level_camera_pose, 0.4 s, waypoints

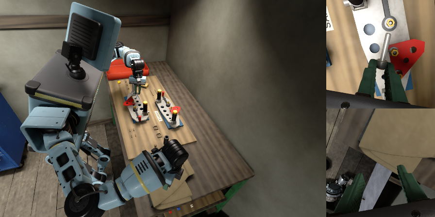R 83 699 325, 0 100 0, 45 0 89, 52. L -121 743 984, -1 99 -14, -100 0 5, 14. Base. Camera 903, 6 67 74, 100 -9 0
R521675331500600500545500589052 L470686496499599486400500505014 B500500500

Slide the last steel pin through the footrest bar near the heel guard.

R521675331500600501546500589052 L473684517492599489422500562000
